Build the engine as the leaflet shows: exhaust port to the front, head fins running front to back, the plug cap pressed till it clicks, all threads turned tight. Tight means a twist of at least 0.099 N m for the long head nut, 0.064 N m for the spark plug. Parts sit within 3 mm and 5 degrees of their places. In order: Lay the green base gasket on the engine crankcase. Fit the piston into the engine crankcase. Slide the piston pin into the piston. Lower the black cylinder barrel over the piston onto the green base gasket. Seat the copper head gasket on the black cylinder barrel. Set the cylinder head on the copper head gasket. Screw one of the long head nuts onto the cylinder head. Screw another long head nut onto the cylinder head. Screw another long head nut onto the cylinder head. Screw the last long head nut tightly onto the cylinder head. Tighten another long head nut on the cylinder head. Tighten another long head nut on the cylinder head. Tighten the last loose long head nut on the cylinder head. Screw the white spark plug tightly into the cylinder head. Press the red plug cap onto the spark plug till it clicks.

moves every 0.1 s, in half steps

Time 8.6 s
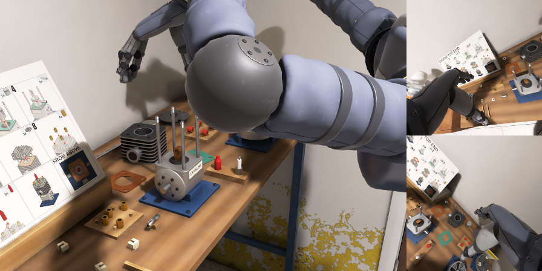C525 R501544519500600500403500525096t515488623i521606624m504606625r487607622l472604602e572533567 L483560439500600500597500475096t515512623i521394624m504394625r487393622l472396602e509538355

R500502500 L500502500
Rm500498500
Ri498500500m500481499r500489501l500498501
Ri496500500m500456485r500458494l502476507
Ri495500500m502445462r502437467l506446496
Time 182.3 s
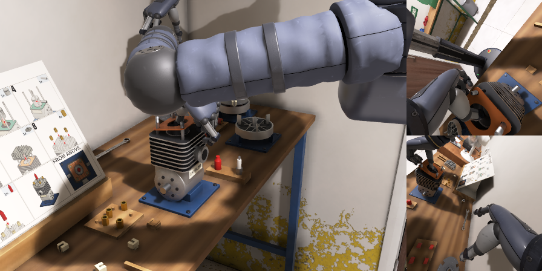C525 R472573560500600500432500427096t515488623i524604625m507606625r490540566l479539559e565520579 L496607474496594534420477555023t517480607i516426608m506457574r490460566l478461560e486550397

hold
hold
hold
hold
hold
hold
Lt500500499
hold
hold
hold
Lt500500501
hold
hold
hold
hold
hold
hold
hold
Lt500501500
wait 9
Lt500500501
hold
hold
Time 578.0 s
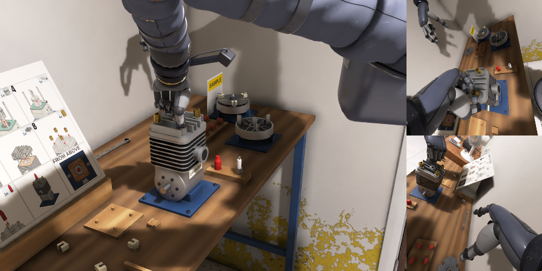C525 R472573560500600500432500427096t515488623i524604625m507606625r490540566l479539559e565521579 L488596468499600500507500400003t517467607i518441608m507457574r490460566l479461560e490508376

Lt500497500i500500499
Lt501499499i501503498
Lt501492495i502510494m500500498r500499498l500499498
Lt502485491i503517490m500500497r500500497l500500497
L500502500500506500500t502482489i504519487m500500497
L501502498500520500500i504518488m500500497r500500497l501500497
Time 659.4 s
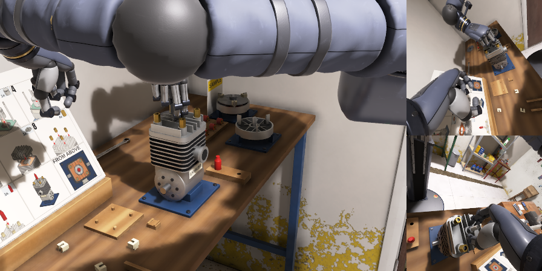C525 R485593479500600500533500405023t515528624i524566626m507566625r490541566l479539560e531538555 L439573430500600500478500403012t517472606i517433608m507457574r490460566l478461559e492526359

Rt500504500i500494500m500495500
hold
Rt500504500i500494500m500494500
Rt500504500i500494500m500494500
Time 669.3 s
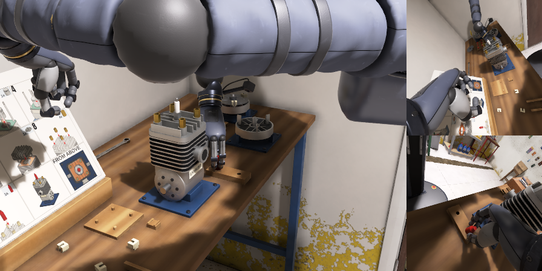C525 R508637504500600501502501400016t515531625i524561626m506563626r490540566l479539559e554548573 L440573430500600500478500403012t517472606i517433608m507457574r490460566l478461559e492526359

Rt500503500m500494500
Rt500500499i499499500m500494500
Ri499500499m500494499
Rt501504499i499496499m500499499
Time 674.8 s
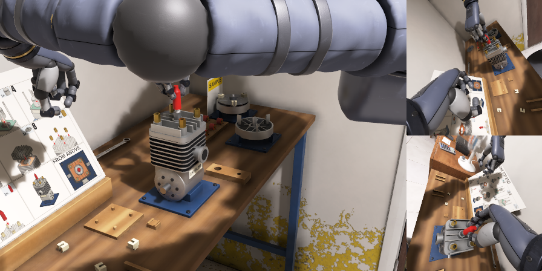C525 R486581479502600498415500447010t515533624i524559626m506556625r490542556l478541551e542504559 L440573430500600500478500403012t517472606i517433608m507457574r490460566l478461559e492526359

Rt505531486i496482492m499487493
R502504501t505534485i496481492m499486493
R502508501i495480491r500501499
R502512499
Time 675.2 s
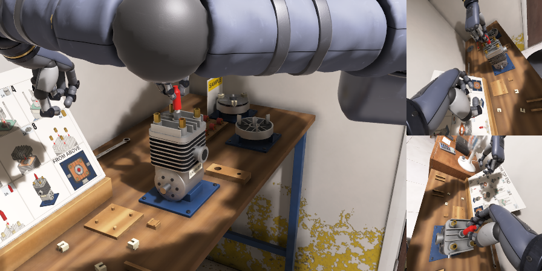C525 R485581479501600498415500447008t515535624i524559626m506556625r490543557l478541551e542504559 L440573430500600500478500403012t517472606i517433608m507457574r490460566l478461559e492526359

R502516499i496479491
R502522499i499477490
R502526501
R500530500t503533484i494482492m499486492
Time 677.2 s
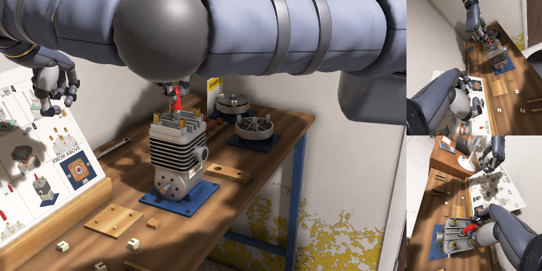C525 R486582480501600498415500447004t517537623i529559626m507553625r490543556l478541551e542505559 L440573430500600500478500403012t517472606i517433608m507457574r490460566l478461559e492526359

hold
Rt501524490i492485494m498491494l500500499
Rt500517494i493489496m499494496
R500502492t500513496i494491497m499496497
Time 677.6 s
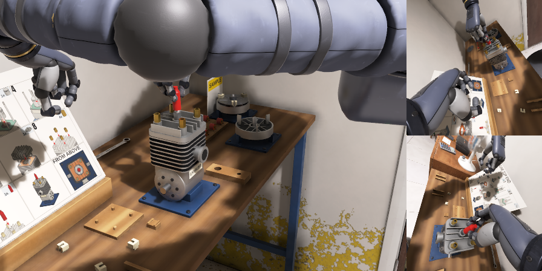C525 R486582480502600498415500447004t516537623i528559626m505553624r490543556l478542551e542505559 L440573430500600500478500403012t517472606i517433608m507457574r490460566l478461559e492526359

Rt500510498i495492498m501498499
R500500494t500508498i496493498m501499500
R500498494t500506498m501500500l500500501
R500496494t499506498i497493498m500501500r500500501l501500501
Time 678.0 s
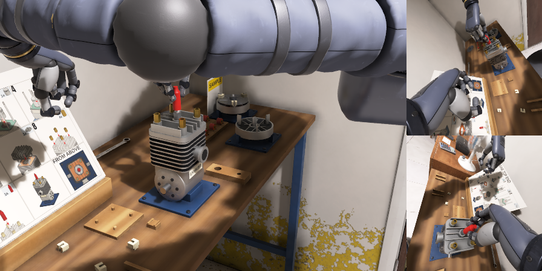C525 R486582480502600498415500447007t516535624i526561627m506553624r490543556l478541551e542505559 L440573430500600500478500403012t517472606i517433608m507457574r490460566l478461559e492526359

Rt499505498r500499502l501500502
Rt498505499i498494498m500502500r500499503l501499502
Rt498505499l501499502
Rt498504499r500499502l500499502
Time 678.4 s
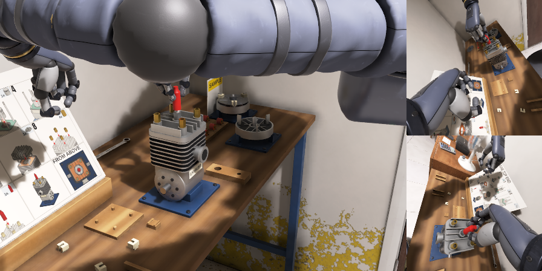C525 R486582480502600498415501447009t515534625i525560627m505555624r490542559l479541553e542504559 L440573430500600500478500403012t517472606i517433608m507457574r490460566l478461559e492526359

Rr500499502l500500502
R501498496t499504499i499496499
Rt500502500i500499500r500500499l501500500
Rt501500500i500501500l500500499
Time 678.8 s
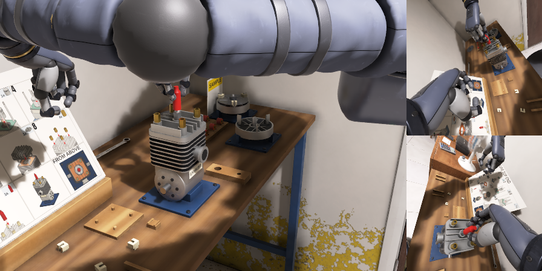C525 R486581480502600498415500447011t515532625i525560627m506555624r490541560l478540554e542504559 L439573430500600500478500403012t517472606i517433608m507457574r490460566l478461559e492526359

Rt500499500i500503500m500502500r500501499
Rt500497500i500504500m500503500l500500499
Rt500496500i500505500m500504500
Rt500490499i499510499m500514500r500500502l501499502
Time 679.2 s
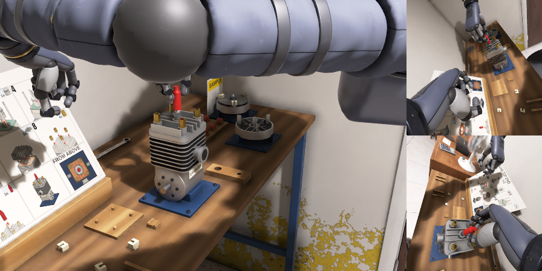C525 R486581479502600497415500447019t515528625i525565626m506560625r490542559l478540553e542504559 L440573430500600500478500403012t517472606i517433608m507457574r490460566l478461559e492526359

Rt500493499i499507499m500512500r500500503l501499504
Rt500496499r500500503
Rm501502501l500500504
R500502500i500499500r500500502l500500502
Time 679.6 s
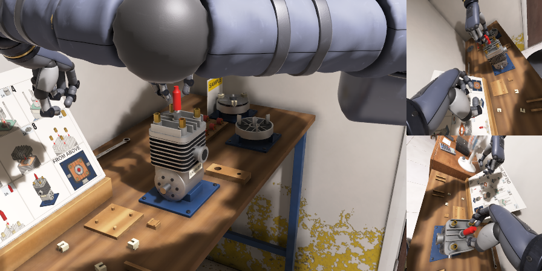C525 R486581479502600497415500447033t515523624i524571626m506570625r490542563l479539558e542504559 L440573430500600500478500403012t517472606i517433608m507457574r490460566l478461559e492526359

R500498500l500500502
R500490500
R502476501r500499501
R503464503
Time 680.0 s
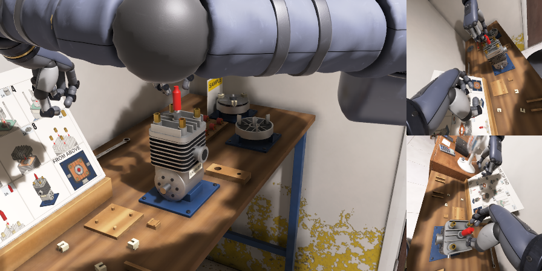C525 R486577479502600497415500447032t515523624i524570626m507570626r490541564l478539559e543503559 L439573430500600500478500403012t517472606i517433608m507457574r490460566l478461559e492526359

R507456512r500499501
R514456524r500499501
R524462542e554482531
R530472558
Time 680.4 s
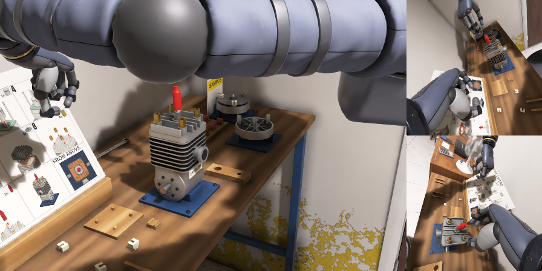C525 R489568486501600498415500447032t515523624i524570626m507570626r490540566l478539560e551499564 L439573430500600500478500403012t517472606i517433608m507457574r490460566l478461559e492526359

R537480570
R540486575
R538490568
R531492556e564516532
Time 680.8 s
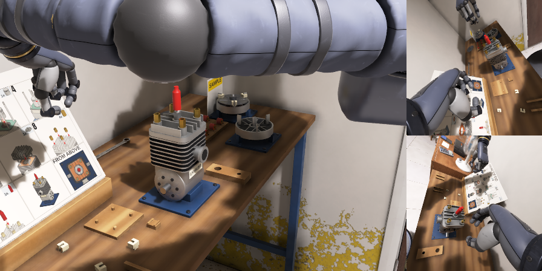C525 R497564501501600497415500447032t515523624i524570626m507570626r490540566l478539560e567504575 L440573430500600500478500403012t517472606i517433608m507457574r490460566l478461559e492526359

R521496539
R513498522
R506500510
hold
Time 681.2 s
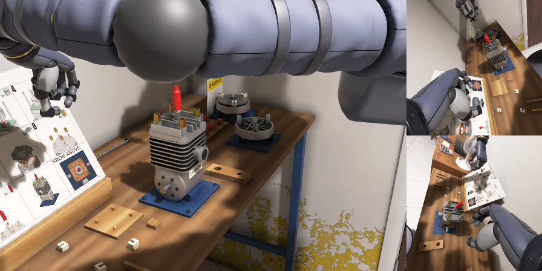C525 R500563506502600497415500447032t515523624i524570626m507570626r490540566l478539560e574506578 L440573430500600500478500403012t517472606i517433608m507457574r490460566l478461559e492526359

hold
hold
hold
hold
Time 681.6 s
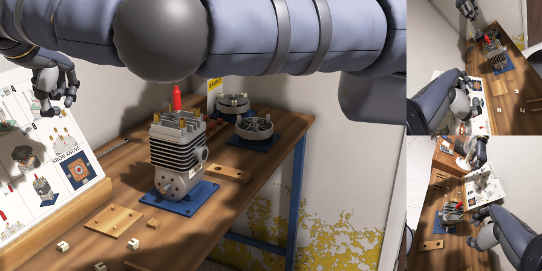C525 R500563506502600497415500447032t515523624i524570626m507570626r490540566l478539560e574506578 L440573430500600500478500403012t517472606i517433608m507457574r490460566l478461559e492526359

hold
hold
hold
hold
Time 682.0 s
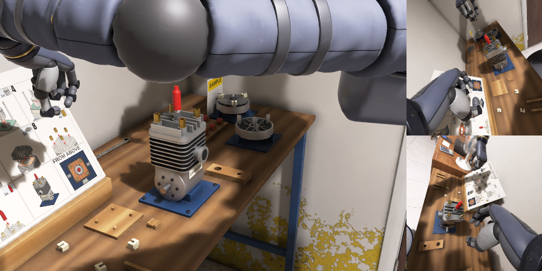C525 R500563506502600497415500447032t515523624i524570626m507570626r490540566l478539560e574506578 L440573430500600500478500403012t517472606i517433608m507457574r490460566l478461559e492526359

done
